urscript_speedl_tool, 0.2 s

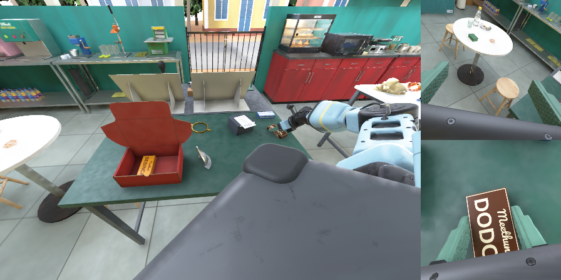R 398 527 674, -30 79 53, 88 1 48, 54. L -582 86 -132, -68 33 65, 65 -13 75, 110. Base. Head -45 43. Camera 1387, 0 68 74, 100 0 0

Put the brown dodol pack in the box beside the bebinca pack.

speedl(in_tool([0.048, 0.003, -0.065, 0.00, 0.00, 0.00]), a=5) # right
rq_move(155) # right
speedl(in_tool([0.000, 0.000, 0.000, 0.00, 0.00, 0.00]), a=5) # left
rq_move(0) # left
set_base([0.000, 0.000, 0.00])
set_head([0.00, 0.00])
